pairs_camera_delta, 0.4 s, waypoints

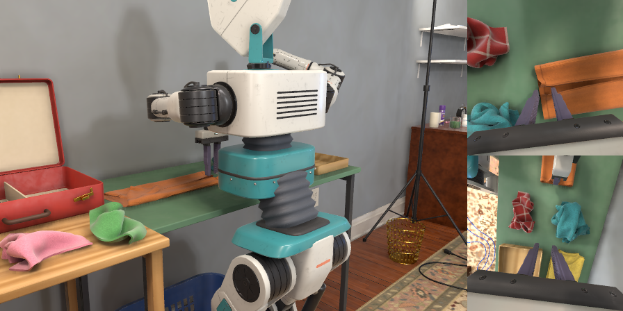R 120 -176 1717, 0 98 20, -68 -15 72, 33. L -83 62 1594, 0 98 20, -73 14 -66, 33. Base. Camera 421, 0 -98 -20

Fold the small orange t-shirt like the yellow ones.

R: position x=+0 y=+0 z=+0 rotation rx=+0.0 ry=+0.0 rz=-0.1 | L: position x=+3 y=+16 z=+6
